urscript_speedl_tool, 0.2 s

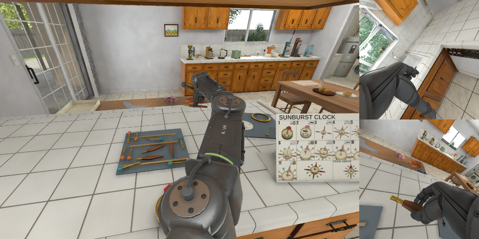R 88 359 797, -16 98 6, 34 0 94, 18, tips 13 24 104, 20 54 105, 5 56 105, -8 33 49, -17 32 45. L -484 182 -350, 0 100 0, 98 0 -22, 81, tips 13 10 103, 18 -89 104, 3 -90 105, -11 -90 102, -24 -88 86. Base. Head -77 30. Camera 571, 0 50 87, 100 0 0

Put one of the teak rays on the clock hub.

speedl(in_tool([-0.002, -0.028, 0.011, 0.03, 0.00, -0.15]), a=5) # right
rq_move(244) # right
set_thumb([0.000, 0.000, 0.000]) # right
set_index([0.000, 0.000, 0.000]) # right
set_middle([0.000, 0.000, 0.000]) # right
set_ring([0.000, 0.000, 0.000]) # right
set_little([0.000, 0.000, 0.000]) # right
speedl(in_tool([0.000, 0.000, 0.000, 0.00, 0.00, 0.00]), a=5) # left
rq_move(0) # left
set_thumb([0.000, 0.000, 0.000]) # left
set_index([0.000, 0.000, 0.000]) # left
set_middle([0.000, 0.000, 0.000]) # left
set_ring([0.000, 0.000, 0.000]) # left
set_little([0.000, 0.000, 0.000]) # left
set_base([0.000, 0.000, 0.00])
set_head([0.00, 0.00])
